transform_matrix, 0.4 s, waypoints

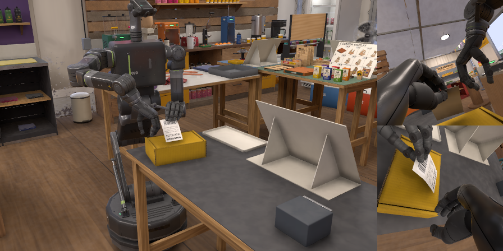R 606 -131 149, -5 -11 -99, 38 92 -12, 24, tips 15 27 125, 21 66 126, 4 66 125, -12 67 122, -27 69 109. L 539 -15 166, 79 -45 -42, -47 0 -88, 0, tips 16 -42 124, 21 -54 125, 4 -55 126, -12 -57 121, -28 -53 109. Base. Camera 1940 -492 643, -88 36 -32, 38 92 -2
right matrix: -0.924 0.379 -0.049 0.606 0.383 0.917 -0.112 -0.131 0.002 -0.122 -0.993 0.149; gripper: 0.024; thumb: 0.015 0.027 0.125; index: 0.021 0.066 0.126; middle: 0.004 0.066 0.125; ring: -0.012 0.067 0.122; little: -0.027 0.069 0.109
left matrix: -0.394 -0.472 0.789 0.539 -0.895 0.004 -0.445 -0.015 0.207 -0.882 -0.424 0.166; gripper: 0.000; thumb: 0.016 -0.042 0.124; index: 0.021 -0.054 0.125; middle: 0.004 -0.055 0.126; ring: -0.012 -0.057 0.121; little: -0.028 -0.053 0.109
base: 0.000 0.000 0.000

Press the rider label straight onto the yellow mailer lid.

right matrix: -0.924 0.380 -0.049 0.605 0.383 0.917 -0.112 -0.131 0.002 -0.122 -0.993 0.149
left matrix: -0.372 -0.468 0.802 0.541 -0.901 -0.025 -0.432 -0.014 0.222 -0.883 -0.413 0.163; thumb: 0.016 -0.048 0.123; index: 0.021 -0.049 0.123; middle: 0.004 -0.052 0.125
